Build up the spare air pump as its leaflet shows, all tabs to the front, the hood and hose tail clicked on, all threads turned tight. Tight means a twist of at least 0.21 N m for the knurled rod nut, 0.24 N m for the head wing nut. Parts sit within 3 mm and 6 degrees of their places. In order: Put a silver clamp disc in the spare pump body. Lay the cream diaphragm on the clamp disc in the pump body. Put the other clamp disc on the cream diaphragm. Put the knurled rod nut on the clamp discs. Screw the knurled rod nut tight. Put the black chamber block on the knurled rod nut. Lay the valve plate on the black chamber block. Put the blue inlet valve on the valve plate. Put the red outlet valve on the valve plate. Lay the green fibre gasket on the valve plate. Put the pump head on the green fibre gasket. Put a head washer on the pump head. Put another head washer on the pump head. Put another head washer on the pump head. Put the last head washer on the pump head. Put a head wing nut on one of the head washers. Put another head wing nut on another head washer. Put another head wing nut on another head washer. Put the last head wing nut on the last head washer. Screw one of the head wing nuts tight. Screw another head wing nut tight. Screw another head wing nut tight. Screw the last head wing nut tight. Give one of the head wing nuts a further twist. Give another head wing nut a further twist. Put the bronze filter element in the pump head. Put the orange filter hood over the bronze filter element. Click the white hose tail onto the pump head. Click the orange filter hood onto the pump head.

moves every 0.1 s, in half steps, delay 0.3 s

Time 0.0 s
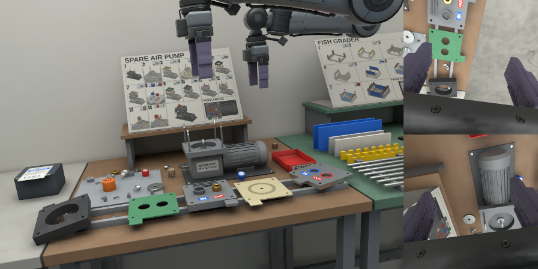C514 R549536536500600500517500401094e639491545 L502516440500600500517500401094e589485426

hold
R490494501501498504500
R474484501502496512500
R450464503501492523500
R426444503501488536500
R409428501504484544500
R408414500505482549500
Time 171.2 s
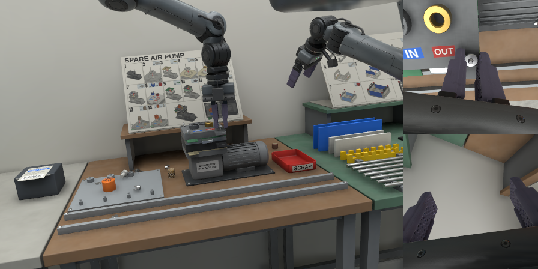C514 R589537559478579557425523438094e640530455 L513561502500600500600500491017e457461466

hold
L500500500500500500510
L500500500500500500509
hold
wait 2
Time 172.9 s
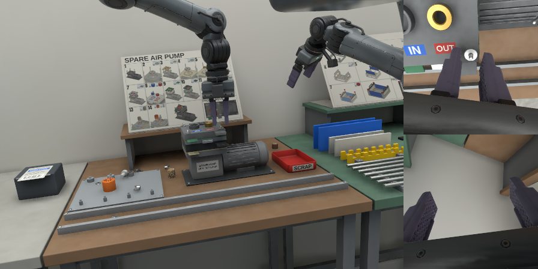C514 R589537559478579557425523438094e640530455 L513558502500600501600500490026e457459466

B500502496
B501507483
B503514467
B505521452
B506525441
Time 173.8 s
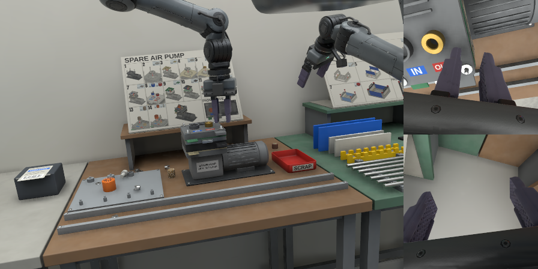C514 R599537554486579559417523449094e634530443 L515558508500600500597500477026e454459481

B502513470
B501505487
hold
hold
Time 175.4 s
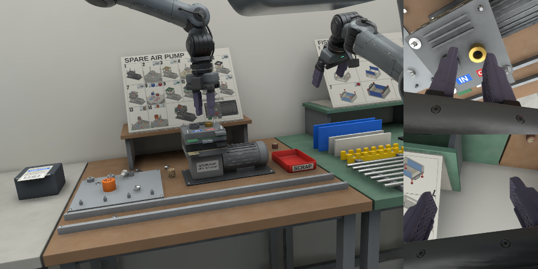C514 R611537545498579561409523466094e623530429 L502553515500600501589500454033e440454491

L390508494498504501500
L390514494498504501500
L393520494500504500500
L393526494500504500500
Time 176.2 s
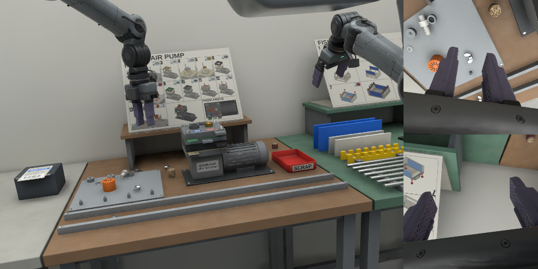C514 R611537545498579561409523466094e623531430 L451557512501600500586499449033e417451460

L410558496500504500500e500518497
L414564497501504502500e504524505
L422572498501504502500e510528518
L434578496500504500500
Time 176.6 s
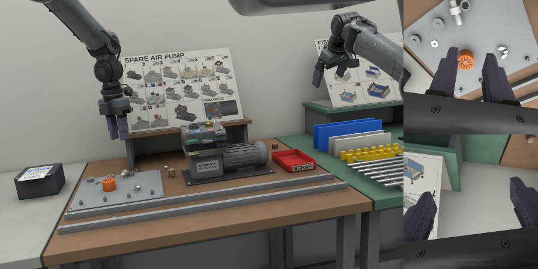C514 R611537545498579561409523466094e624530429 L429568512501600500584499446033e415453454

L446576496500504500500
L465558499
L479538500501502502500
L490518501
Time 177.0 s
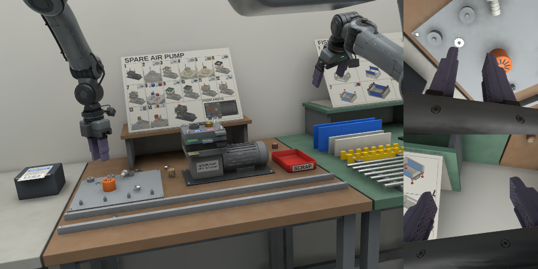C514 R611537545498579561409523466094e624530430 L412584511501600499582499443033e417460458

hold
L500500500
hold
L500502500
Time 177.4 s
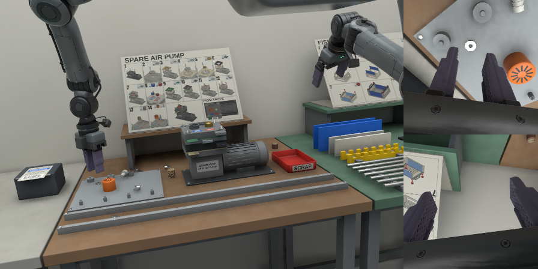C514 R611537545498579561409523466094e624530430 L408591511500600500582500442033e420466462

L500516500
L500532500
L503542500
L503544500
L500532500
L498518501
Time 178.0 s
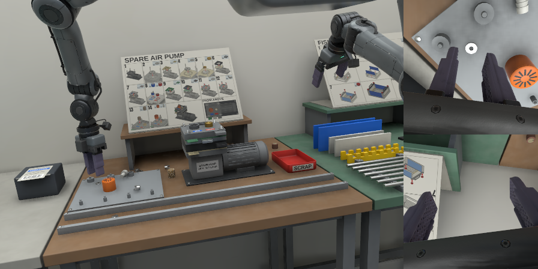C514 R611537545498579561409523466094e624530430 L408595511500600500582500442033e421468463

L498508501
hold
hold
L502500499500500500480
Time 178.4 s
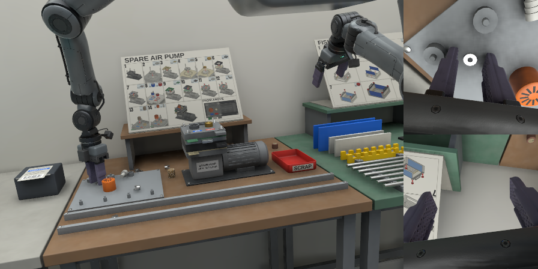C514 R611537545498579561409523466094e624530430 L408601511500600500582500442033e424473466

hold
hold
hold
hold
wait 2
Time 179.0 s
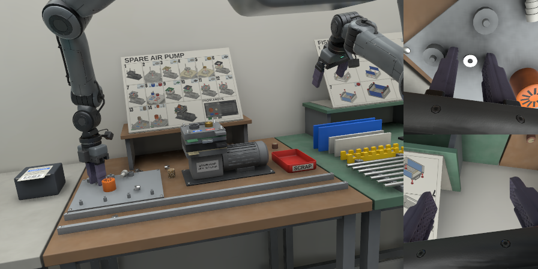C514 R611537545498579561409523466094e624530430 L408602511500600500582500442028e424474466

L500500500500500500494
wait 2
L500494500
L501482502
L507460502
L515442503500502500500
L531426505499506498500
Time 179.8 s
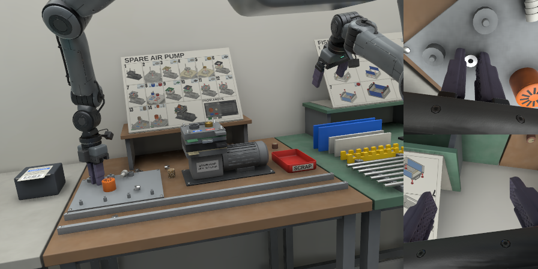C514 R611537545498579561409523466094e624530430 L408602511500600500582500442017e424473466

L546418508499510498500
L562418510500512500500
L572424510500512500500
L580430513499512498500e496466501
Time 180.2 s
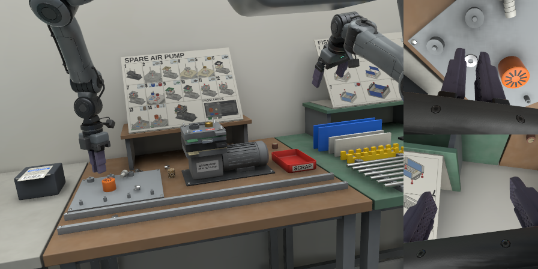C514 R611537545498579561409523466094e623530429 L412590511500600500580500441017e419465461

L584436515499512498500e501470510
L590444516500512500500e506480519
L597452515500514500500e512482532
L600460515499514498500
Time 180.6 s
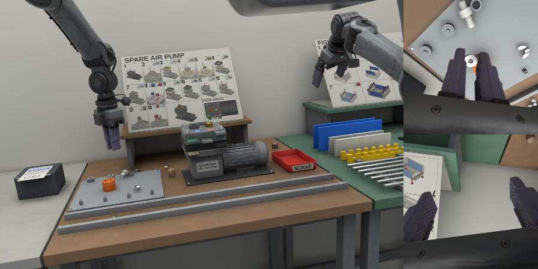C514 R611537545498579561409523466094e623530429 L427572514500600501575500433017e416455457

L600464515497512500500
L601470516500512500500
L605476518500514500500
L606482517500514500500
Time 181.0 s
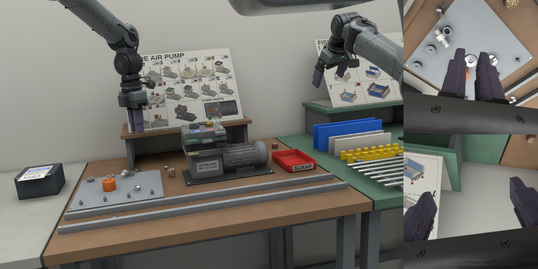C514 R611537545498579561409523466094e624530429 L446562517500600501568500427017e418451463

L605484518500512500500
L606490517499514498500e557496573
Re497500500 L606494517499516498500e563498570
L605498518500516500500
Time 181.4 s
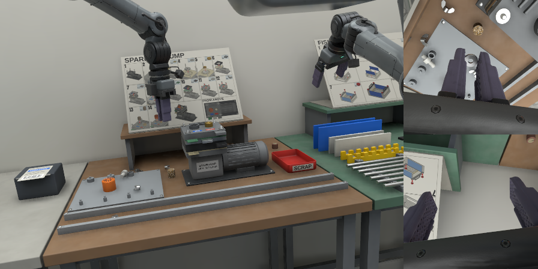C514 R611537545498579561409523466094e624530429 L468556520500600500560500420017e426450476

L602502518502516499500
L584512512500514500500
L559514510500512500500
L531514505
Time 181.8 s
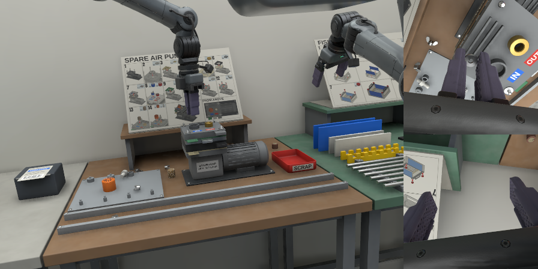C514 R611536545498579561409523467094e624530430 L492553524500600500551500414017e439450491

L513512502
L503508500
hold
hold
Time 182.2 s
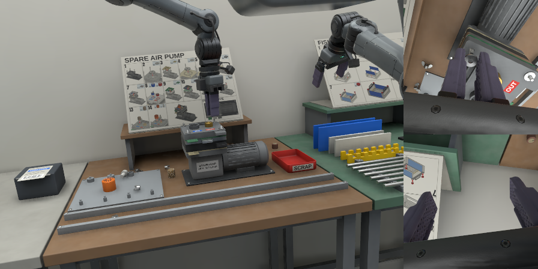C514 R611537545498579561409523466094e624530429 L508556527500600500542500409017e450453499

hold
L500502500
L500506500
L500510500
L499514498501502502500
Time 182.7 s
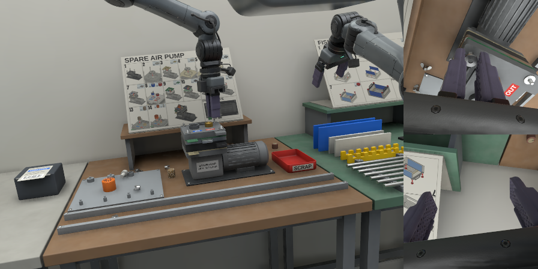C514 R611537545498579561409523466094e624530429 L509557527500600500542500409017e450454499

L499514498
L500512500
L500510500
L500506500
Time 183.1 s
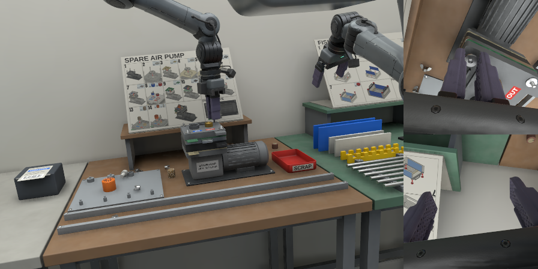C514 R611537545498579561409523466094e624530429 L509559527500600500542500409017e451455499

hold
L500502500
hold
hold
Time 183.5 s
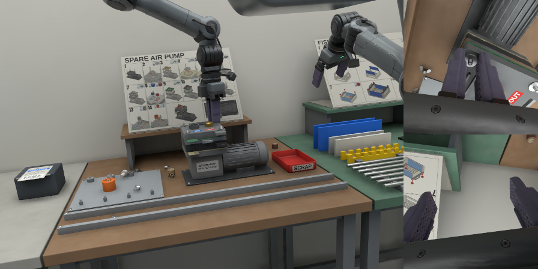C514 R611537545498579561409523466094e624530429 L509562527500600501542501409017e451457500

L500500500500500500510
L500500500500500500509
hold
hold
hold
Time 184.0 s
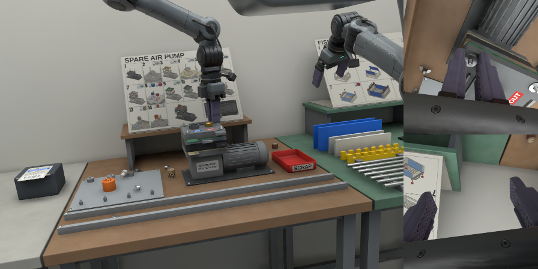C514 R611537545498579561409523466094e624530429 L509562527500600501542501409017e451457500

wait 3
L498492501502496499523
L497484500500492497500
L495476497499478496500
L489470493499462496500
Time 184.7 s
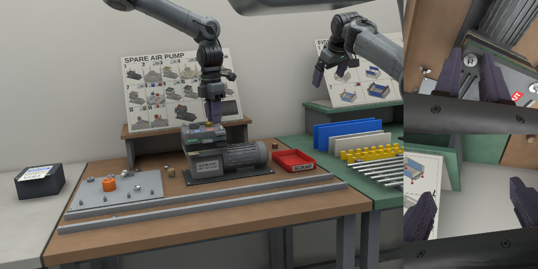C514 R611537545498579561409523466094e624530429 L509562527500600501542501409026e451457500

L478470487498446494500
L467476480498436491500e449492462
L454482474497430490500
L441486468495428491500
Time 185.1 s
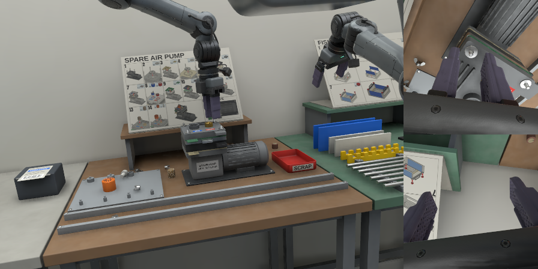C514 R611537545498579561409523466094e623530429 L508557526502600501557499418037e447455497

L431492462492428491500
L424498460492428491500
L417506455492428491500
L412510452489428491500
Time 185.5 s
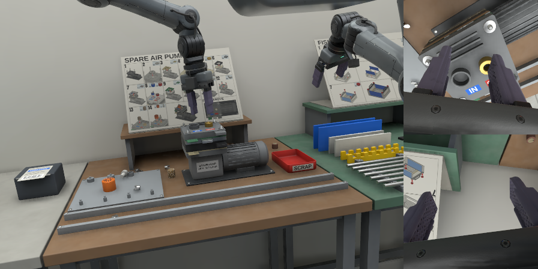C514 R611537545498579561409523466094e623530429 L498552521509600501590493457049e434455486

L409516452489428491500
L409524452489428491500
L413534451487430490500
L416542454484430490500
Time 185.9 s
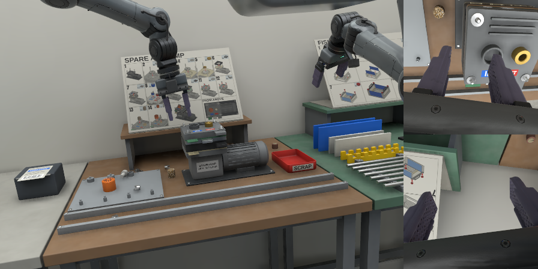C514 R611537545498579561409523466094e623530429 L480553511515599501598485512049e419456465

L420550458484430490500
L427558460484430490500e492498454
L436568465481430490500
L448576473481432490500
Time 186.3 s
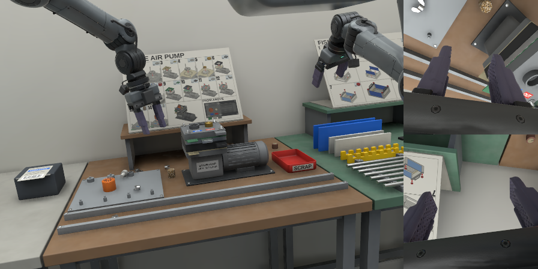C514 R611537545498579561409523466094e623530429 L460560500522598501575482563049e412457444

L463582479482436492500
L473580484484442493500
L485564492486456493500
L492542497490472495500
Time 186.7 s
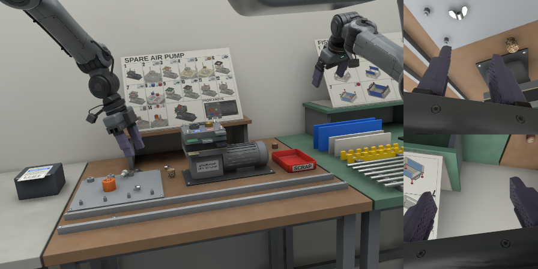C514 R611537545498579561409523466094e624530429 L446575493529596501530489595049e412459438

L497520500496486498500
L500506500498496501500
L500500500
hold
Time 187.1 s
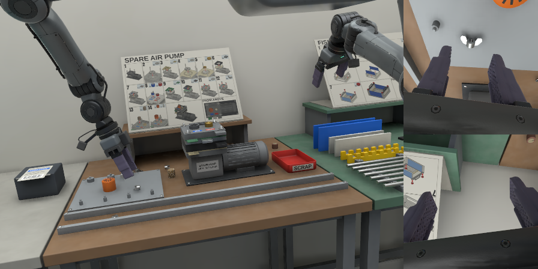C514 R611537545498579561409523466094e624530429 L442589490534594502496500600049e414465442

L500502500
L504516499502500499500
L507530499
L510540499500500497500
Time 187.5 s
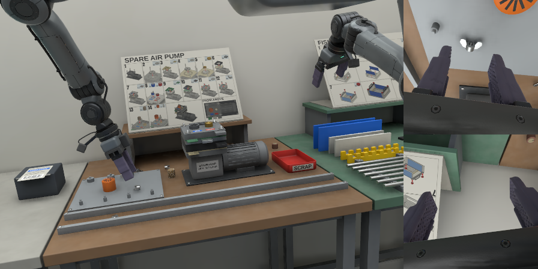C514 R611537545498579561409523466094e624530429 L442590490533594502494500600049e414466442

L510544499
L506534500
L503520500
L501508502
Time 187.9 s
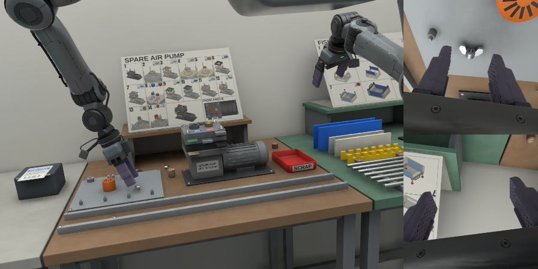C514 R611537545498579561409523466094e624530429 L443595490534594502494500600049e415469444

hold
hold
L500502500500500500478
hold
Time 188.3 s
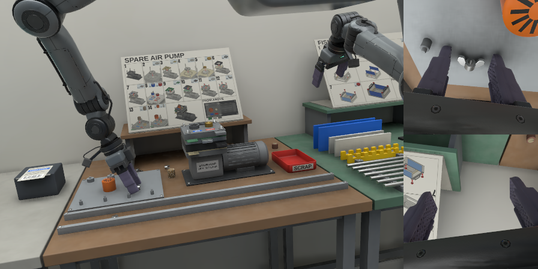C514 R611537545498579561409523466094e624530429 L444601490535594502494500600049e417473447

hold
hold
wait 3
L500502497500500500492
hold
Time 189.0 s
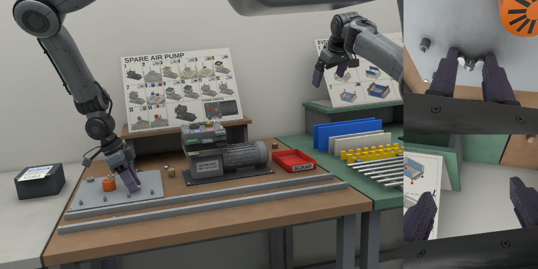C514 R611537545498579561409523466094e624530429 L444601491535594502494500600033e417473447

hold
L499492498
L498480501503500500500
L497458505506504500500
L504436507511510501500
L515418514523518502500
L526408518532526504500
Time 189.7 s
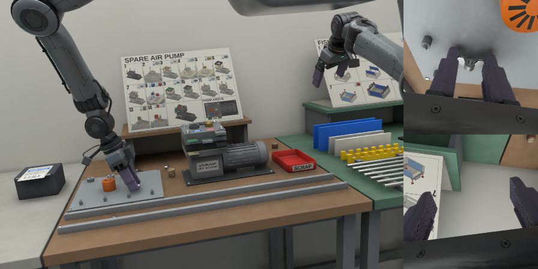C514 R611537545498579561409523466094e624530429 L444599491535594503494499600033e416471445

L538404523538532507500
L549404529543534510500
L561412535547536512500
L569420538548538517500
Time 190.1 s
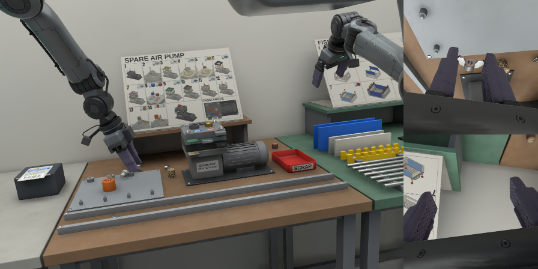C514 R611537545498579561409523466094e623530429 L447582493534593514508483598033e412461434

L576430543551538522500
L583438545551536525500
L589450545552536530500
L593460550551536535500e501528544
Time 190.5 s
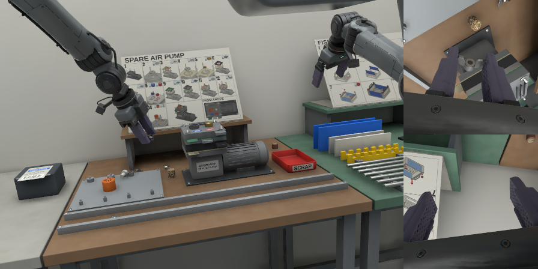C514 R611537545498579561409523466094e623530429 L459562501531588536537454581033e411454422

L594470551552534540500e507546570
L593478550552532542500
L582492540549528545500
L574500537545524546500
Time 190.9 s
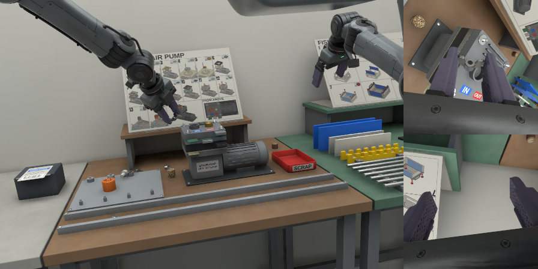C514 R611537545498579561409523466094e624530429 L479550511525576560568442545033e411457426

L565508533544520549500
L560514533544516552500
L551522525539512548500
L537526518531508539500e568588521
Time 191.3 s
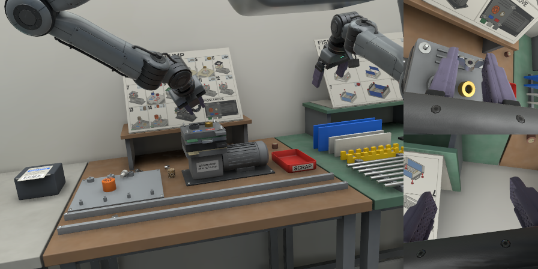C514 R611537545498579561409523467094e624530429 L497547521518557580591459508033e417475444

L520522512521506527500e544558499
L510518505512504514500
L501512502
hold
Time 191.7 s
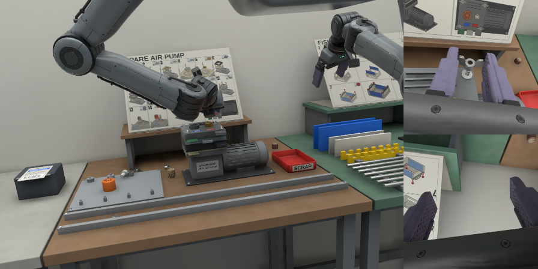C514 R611537545498579561409523466094e624530430 L508551526510538592599493492033e433498455

hold
hold
L500502503
L500506503
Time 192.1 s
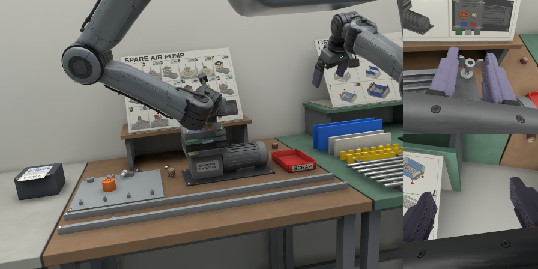C514 R611537545498579561409523466094e624530430 L509554527510534594599500490033e435502454

L500512503
L500514503
L500512500
L500510500
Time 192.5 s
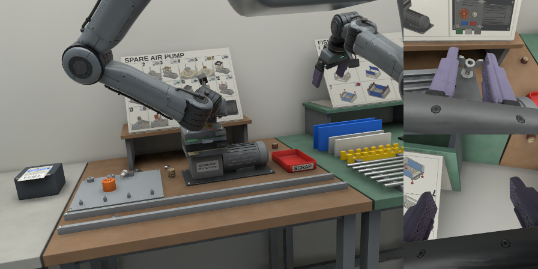C514 R611537545498579561409523466094e624530430 L509555527510534594599500490033e436502454

L500508500498500501500
hold
L500502500
hold
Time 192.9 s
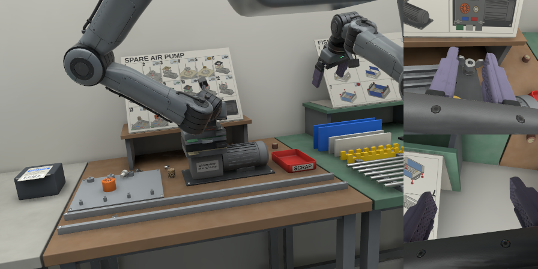C514 R611537545498579561409523466094e624530430 L509557528510533594599499490033e436503454

L500502500500500500510
hold
hold
hold
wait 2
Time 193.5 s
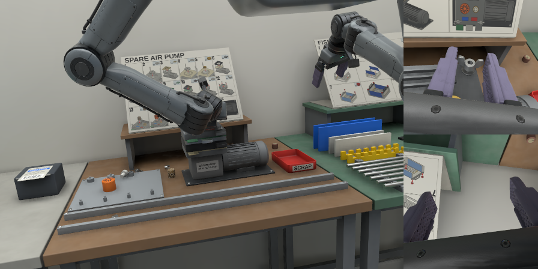C514 R611537545498579561409523466094e624530430 L509557528510533594599500490035e436503454

L499492498498500501505
L494482492496498501500
L479474478490496498500
L462474459483494496500
L441486434475492495500
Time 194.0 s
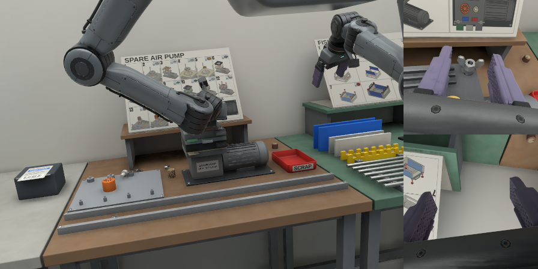C514 R611537545498579561409523466094e624530430 L509557528510534594599500490048e436502454

L427498418469490495500e440432446
L419506411471488493500e442424439
L419510411472488495500
L419516411473488496500
